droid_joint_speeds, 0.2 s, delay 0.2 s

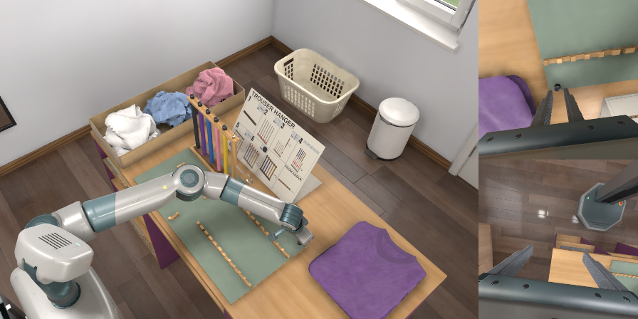R joints 31 109 -8 125 -63 99 -149, 332 -506 312, 0 0 -100, 0 100 0, 128. L joints 92 -7 -111 51 87 -64 63, 789 -105 45, 34 0 -94, 0 100 0, 28. Torso joints 657. Base. Camera 143 -552 1442, 39 49 -78, 79 -62 0

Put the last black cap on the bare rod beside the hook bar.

[0.00, 0.00, 0.00, 0.00, 0.00, 0.00, 0.00, 0.00, 0.00, 0.01, 0.00, 0.02, -0.01, 0.00, 0.02, 0.78, 0.000, 0.000, 0.000, 0.00]
